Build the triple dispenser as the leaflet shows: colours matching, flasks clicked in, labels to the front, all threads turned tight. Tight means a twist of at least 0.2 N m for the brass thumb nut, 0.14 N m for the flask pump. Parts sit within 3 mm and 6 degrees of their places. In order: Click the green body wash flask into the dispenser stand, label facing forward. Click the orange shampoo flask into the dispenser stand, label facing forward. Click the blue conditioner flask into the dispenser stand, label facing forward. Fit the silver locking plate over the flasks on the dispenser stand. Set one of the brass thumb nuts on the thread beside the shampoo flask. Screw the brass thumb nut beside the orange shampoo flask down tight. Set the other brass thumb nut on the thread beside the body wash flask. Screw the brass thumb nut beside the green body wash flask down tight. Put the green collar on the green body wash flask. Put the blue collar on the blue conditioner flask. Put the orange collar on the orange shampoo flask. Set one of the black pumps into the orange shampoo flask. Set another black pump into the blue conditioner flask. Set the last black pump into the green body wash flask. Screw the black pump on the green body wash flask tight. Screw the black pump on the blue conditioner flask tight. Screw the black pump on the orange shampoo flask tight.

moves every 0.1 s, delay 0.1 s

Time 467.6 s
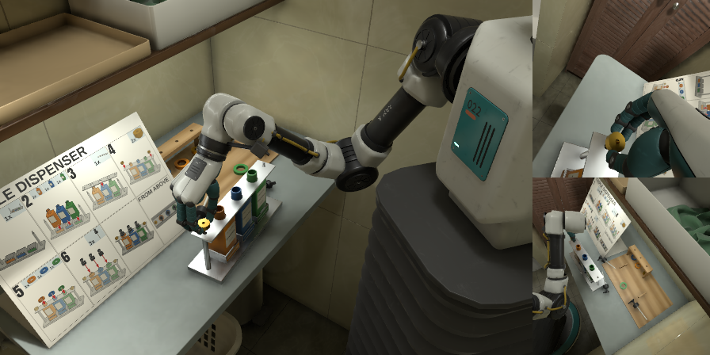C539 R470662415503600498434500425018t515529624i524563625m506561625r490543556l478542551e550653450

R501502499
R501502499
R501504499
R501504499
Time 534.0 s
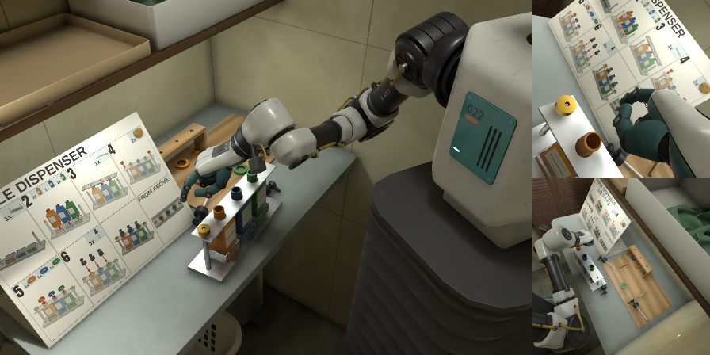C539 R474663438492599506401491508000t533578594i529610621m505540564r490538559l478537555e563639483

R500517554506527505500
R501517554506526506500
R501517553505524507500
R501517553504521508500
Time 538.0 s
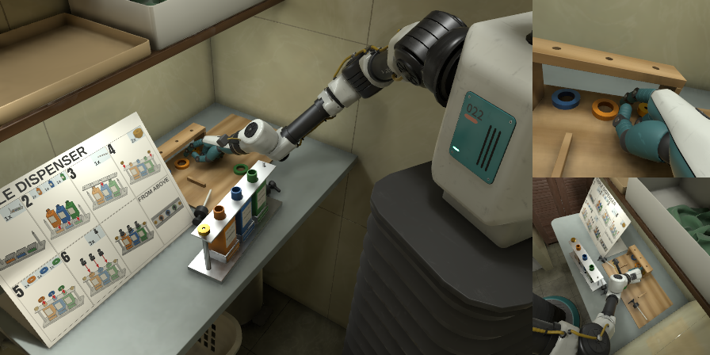C539 R457699506452587489439476576000t533578594i529610621m505540564r490538559l478537555e563622498

R500499499
hold
hold
R499498500500502501500
R499498501499503501500
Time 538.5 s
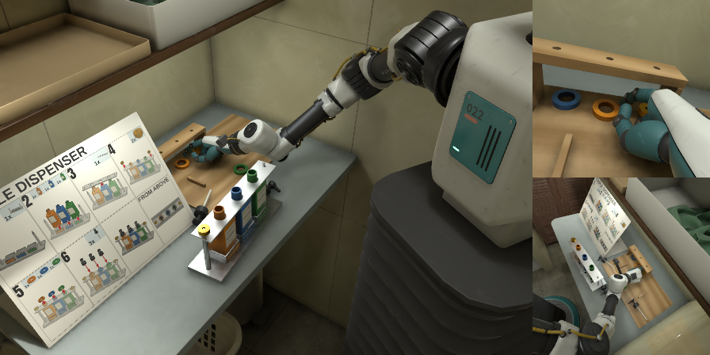C539 R457699506452587489439476576000t533578594i529610621m505540564r490538559l478537555e563622497

R499499502499504500500
R498499503499505500500
R498499503499506500500
R498499503499506501500
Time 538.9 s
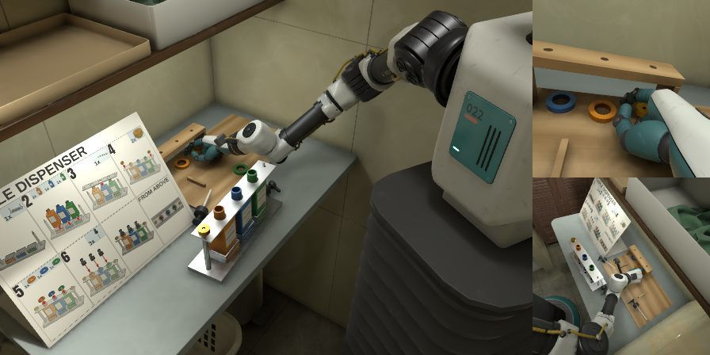C539 R456699508451587491444477579000t533578594i529610621m505540564r490538559l478537555e563624496

R498500504499506501500
R498500504499506500500
R498499504499506500500
R499499503499506500500
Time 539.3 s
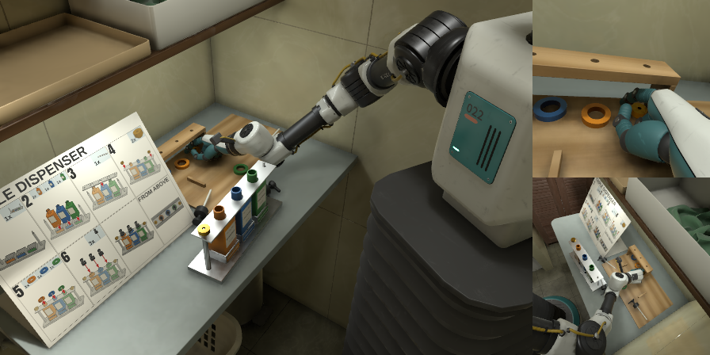C539 R456700510450586493451478585000t533578594i529610621m505540564r490538559l478537555e562626494

R499500504499506501500
R498500504499506501500
R499499503499505500500
R500498501499504500500
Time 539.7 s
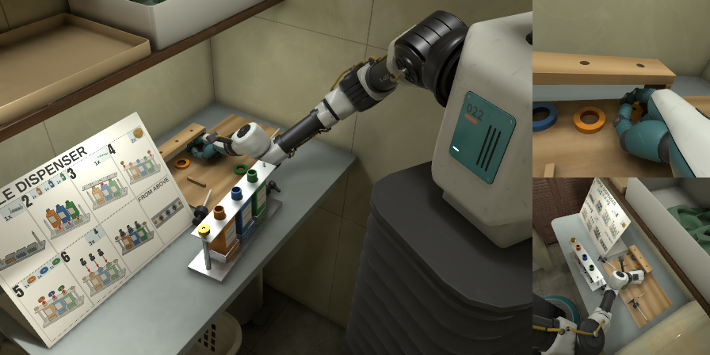C539 R455700512448586496459479589000t533578594i529610621m505540564r490538559l478537555e562628493

R503498499499501500500
R505499498500499499500
R505498497500498499500i500499501
R505498496500498499500
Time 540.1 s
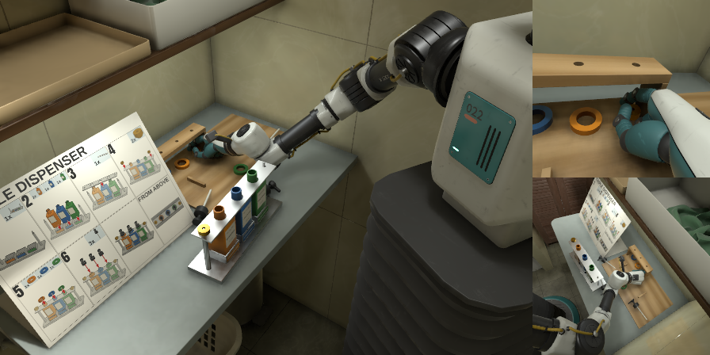C539 R456700513448586496461481590000t533578594i529610621m505540564r490538559l478537555e562628493

R505498497500498499500
R505498497500498499500i499500500
R505498496500498499500i499500500
R505498496500498499500
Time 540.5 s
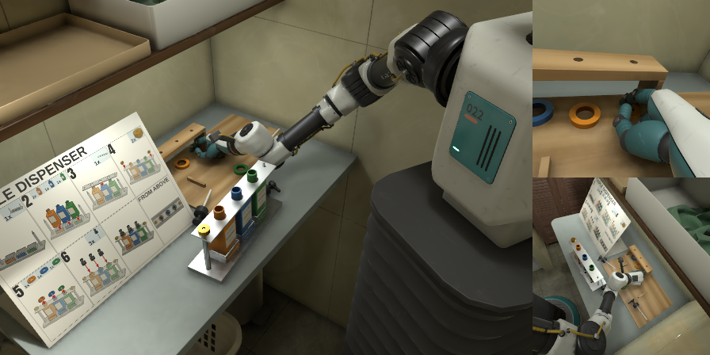C539 R458700512450586495458481589000t533578594i529610621m505540564r490538559l478537555e563625495

R505498497499498499500
R506498497499498500500
R505498497500498500500
R505498497500498499500
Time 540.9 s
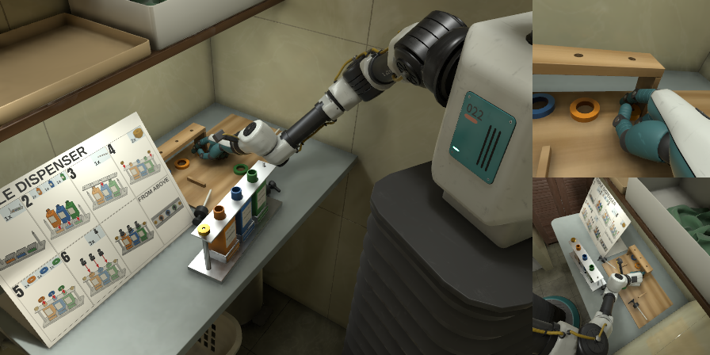C539 R460700511451587493455482588000t533578594i529610621m505540564r490538559l478537555e564623497

R505498496500498499500
R506498496500498499500
R505498496500498499500
R505498497500498499500
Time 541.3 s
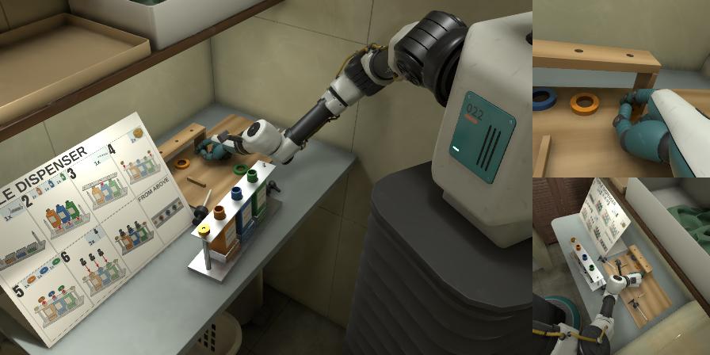C539 R463700509452587491453483586000t533578594i529610621m505540564r490538559l478537555e565620499

R505498497500498499500
R505498497500497499500
R505498496
R505498496500498499500
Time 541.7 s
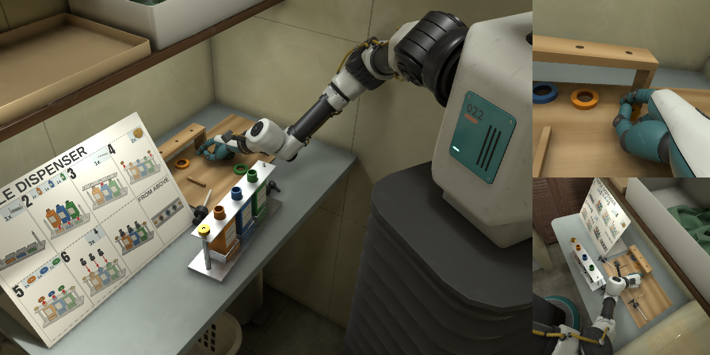C539 R465700509454588490450483585000t533578594i529610621m505540564r490538559l478537555e565617501

R505497497500498499500
R505497497500498499500
R505498497500498499500
R505498497500498499500
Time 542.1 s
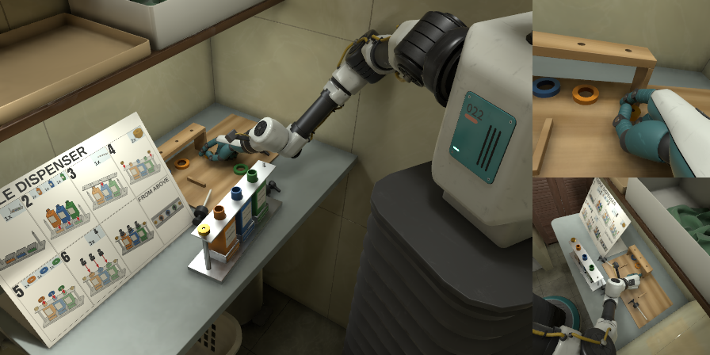C539 R467700508455588488447484583000t533578594i528610621m505540564r490538559l478537555e565614502

R505498497500498499500
R505498496500498499500
R504498496500498499500
R504498497500498499500
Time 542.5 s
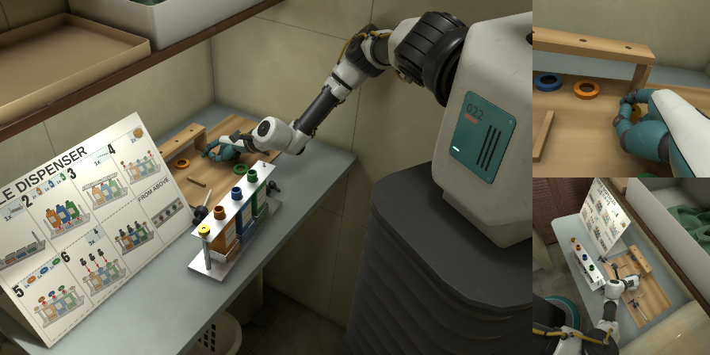C539 R469700507456589487444485582000t533578594i528610621m505540564r490538559l478537555e565611504

R504498497500498500500
hold
R501498498
R501498499500500499500
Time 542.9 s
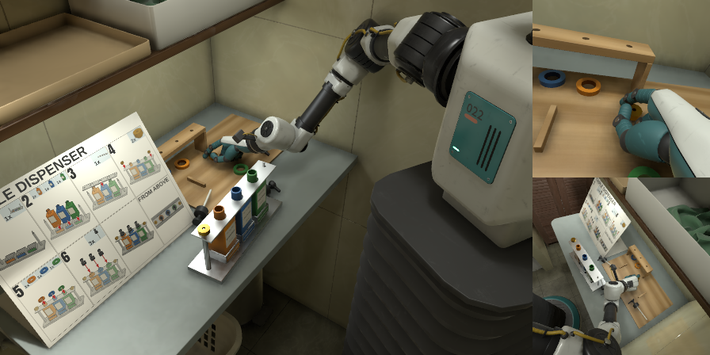C539 R471700506457589486442485580000t533578594i528610621m505540564r490538559l478537555e565608505

hold
hold
R497496499503499499500
R495493499505499498500
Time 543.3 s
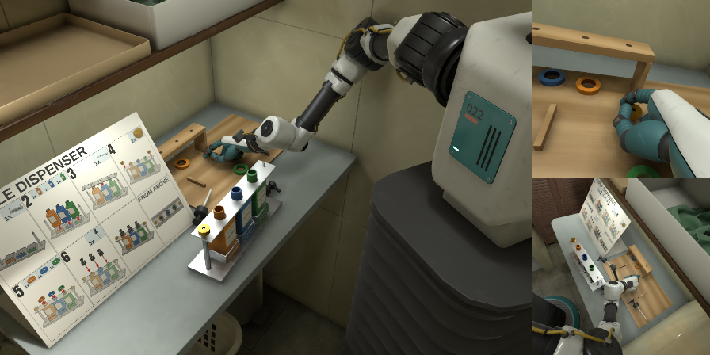C539 R471700506458589485442486580000t533578594i529610621m505540564r490538559l478537555e564608505

R494491499507499497500
R495492500508499497500
R494491500509498496500
R494489499510499495500
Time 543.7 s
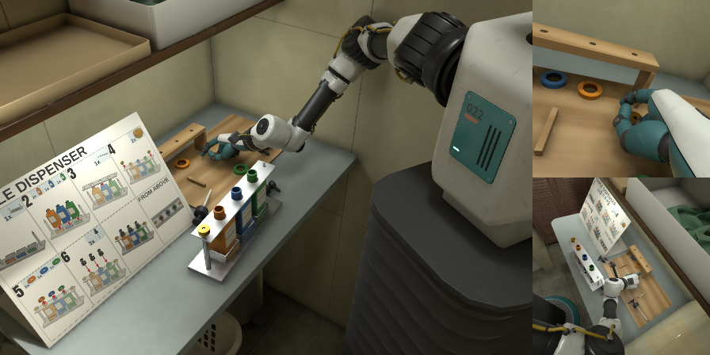C539 R469697506461592493440481578000t533578594i528610621m505540564r490538559l478537555e562607505

R499488497506504495500
R507487494501511496500
R517482490502517500500
R524476486504521503500
